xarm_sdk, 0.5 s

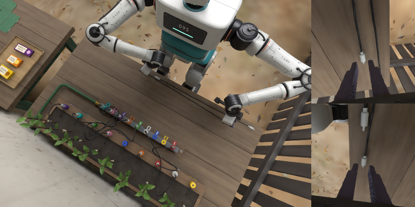R 274 -163 52, -2 -42 -91, 100 -6 1, 24. L 308 453 52, 2 42 -91, -100 5 0, 24. Base. Camera 632 154 1040, -20 -13 -97, -50 86 -2
right.set_servo_cartesian([273.9, -163.0, 51.9, 179.6, 25.1, 86.5])
right.set_gripper_position(162)
left.set_servo_cartesian([307.7, 453.3, 52.0, -179.9, 24.9, -93.0])
left.set_gripper_position(162)
base.move(0.0, 0.0, 0.0)

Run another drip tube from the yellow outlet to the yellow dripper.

right.set_servo_cartesian([274.8, -163.6, 22.7, 179.7, 25.0, 86.5])
left.set_servo_cartesian([307.2, 453.1, 22.7, -179.9, 24.8, -93.0])
